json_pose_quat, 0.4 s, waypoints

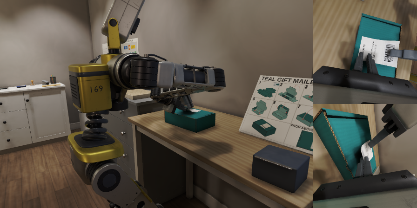R 427 48 98, 85 8 -53, 52 5 85, 0. L 504 83 93, 5 -53 -85, -100 -10 0, 12. Base. Camera -278 -804 386, 52 83 -23, 84 -54 -4
{"right": {"position": [0.427, 0.048, 0.098], "rotation": [0.327, 0.588, 0.646, 0.361], "gripper": 0.000}, "left": {"position": [0.504, 0.083, 0.093], "rotation": [0.187, 0.712, -0.646, 0.202], "gripper": 0.012}, "base": [0.000, 0.000, 0.000]}

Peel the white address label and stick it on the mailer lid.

{"right": {"position": [0.425, 0.047, 0.092], "rotation": [0.326, 0.589, 0.646, 0.360]}, "left": {"position": [0.502, 0.081, 0.075]}}
